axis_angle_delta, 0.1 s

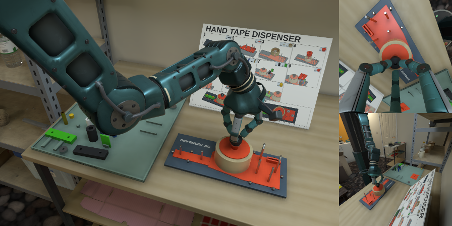R 446 -274 120, -1 1 -100, -42 91 1, 20, tips 0 -19 153, 16 9 153, -16 9 153. Base. Camera -103 -281 614, 73 27 -63, 33 -94 -1

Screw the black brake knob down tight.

position: 0.0 -0.1 -0.7; rotation: -0.02 -0.04 1.00 11.5; gripper: 2.1; thumb: 0.0 0.0 0.0; index: 0.0 0.0 0.0; middle: -0.1 0.0 0.0
base: 0.0 0.0 0.0
